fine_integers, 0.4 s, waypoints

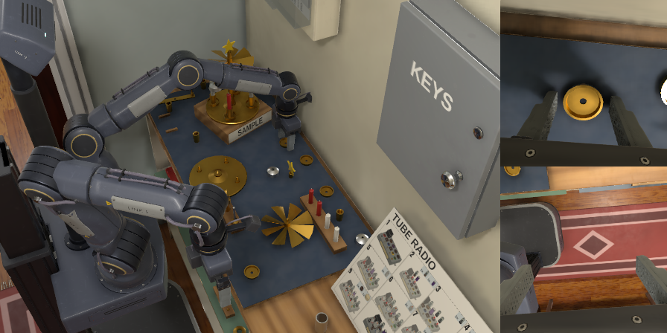R 211 -440 339, 0 0 -100, 0 -100 0, 110. L 661 144 28, 0 0 -100, 0 -100 0, 55. Base. Camera 34 -1103 1386, 26 64 -73, 92 -40 -3
21078,-44039,33860,-31400,-2,32,11000,66094,14391,2767,31411,1,-30,5522,0,0,0

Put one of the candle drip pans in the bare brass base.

21049,-44043,33864,-31401,-1,13,11000,66086,14376,2623,31413,-1,-12,3322,1,3,0
